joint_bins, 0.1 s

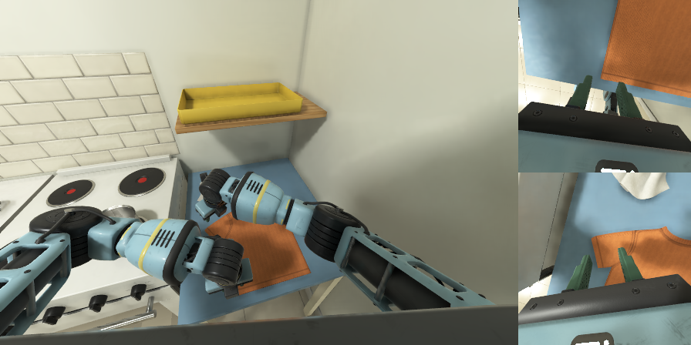R joints 68 -9 -72 62 47 -76 21, 492 146 922, 24 24 -94, 70 -71 0, 45. L joints 75 24 -104 123 55 -86 116, 273 65 875, 10 3 -99, 22 -98 0, 42. Torso joints 518. Base. Head -3 40. Camera 94 -4 1452, 76 -4 -65, -5 -100 0

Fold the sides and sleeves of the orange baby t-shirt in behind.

125 124 125 120 126 135 126 104 126 127 126 125 127 130 125 97 128 128 128 128 128 128
